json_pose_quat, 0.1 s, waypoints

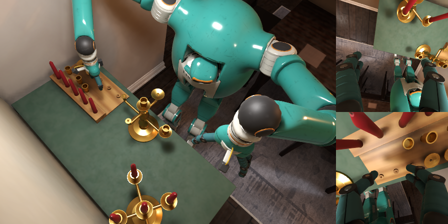R 345 -402 121, -2 0 -100, -48 -88 1, 61, tips 0 -40 145, 12 39 146, -12 39 146. L 489 208 442, 0 0 -100, 0 -100 0, 126, tips 0 75 145, 12 -74 147, -12 -74 147. Base. Camera 746 138 1014, -44 -17 -88, -52 85 10
{"right": {"position": [0.345, -0.402, 0.121], "rotation": [0.003, 0.969, -0.247, -0.009], "gripper": 0.061, "thumb": [0.000, -0.040, 0.145], "index": [0.012, 0.039, 0.146], "middle": [-0.012, 0.039, 0.146]}, "left": {"position": [0.489, 0.208, 0.442], "rotation": [0.001, 1.000, 0.001, 0.001], "gripper": 0.126, "thumb": [0.000, 0.075, 0.145], "index": [0.012, -0.074, 0.147], "middle": [-0.012, -0.074, 0.147]}, "base": [0.000, 0.000, 0.000]}

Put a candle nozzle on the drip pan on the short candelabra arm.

{"right": {"position": [0.363, -0.457, 0.090], "rotation": [0.003, 0.940, -0.342, -0.005], "gripper": 0.062, "thumb": [0.000, -0.039, 0.146], "index": [0.012, 0.038, 0.146], "middle": [-0.012, 0.039, 0.147]}, "left": {"position": [0.490, 0.208, 0.441], "rotation": [0.000, 1.000, 0.000, 0.000]}}
